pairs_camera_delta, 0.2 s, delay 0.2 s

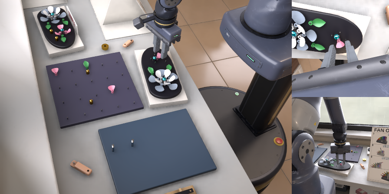R 47 -148 1100, -6 63 78, -63 -63 46, 26. Base. Camera 815, 7 -63 -77

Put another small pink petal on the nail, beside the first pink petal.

position x=-22 y=-3 z=-11 rotation rx=+0.4 ry=-3.1 rz=-3.8 grip=+3 | base forward=+0 left=+0 turn_left=+0.0
